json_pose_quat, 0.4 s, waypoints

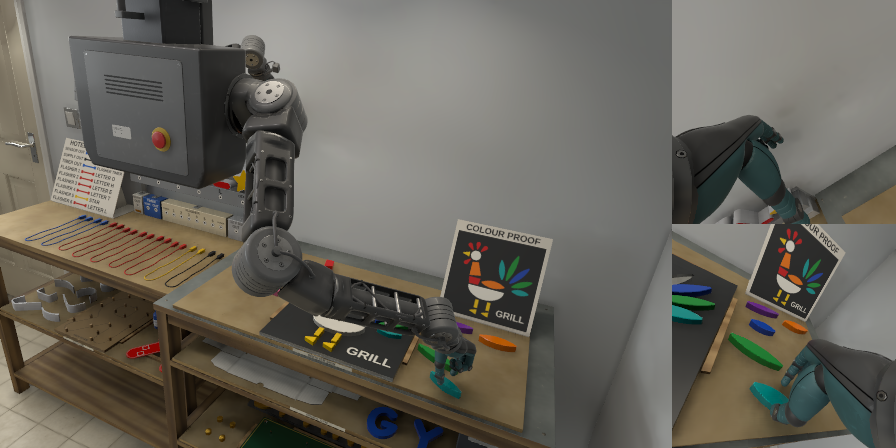R 101 -668 50, 0 0 -100, 90 -44 0, 17, tips 15 24 124, 15 69 125, 6 43 74, -10 40 66. L 540 61 481, 0 0 -100, -100 0 0, 96, tips 15 12 123, 21 -106 124, 4 -106 125, -13 -107 122. Base. Camera -760 -721 737, 85 35 -38, 41 -91 7
{"right": {"position": [0.101, -0.668, 0.050], "rotation": [0.002, 0.848, 0.530, 0.000], "gripper": 0.017, "thumb": [0.015, 0.024, 0.124], "index": [0.015, 0.069, 0.125], "middle": [0.006, 0.043, 0.074], "ring": [-0.010, 0.040, 0.066]}, "left": {"position": [0.540, 0.061, 0.481], "rotation": [0.000, 0.707, -0.707, 0.000], "gripper": 0.096, "thumb": [0.015, 0.012, 0.123], "index": [0.021, -0.106, 0.124], "middle": [0.004, -0.106, 0.125], "ring": [-0.013, -0.107, 0.122]}, "base": [0.000, 0.000, 0.000]}

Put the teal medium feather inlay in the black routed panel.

{"right": {"position": [0.098, -0.668, 0.034], "thumb": [0.015, 0.025, 0.124], "index": [0.016, 0.069, 0.125], "middle": [0.006, 0.044, 0.074], "ring": [-0.010, 0.040, 0.064]}, "left": {"position": [0.541, 0.061, 0.481]}, "base": [0.000, 0.001, 0.000]}
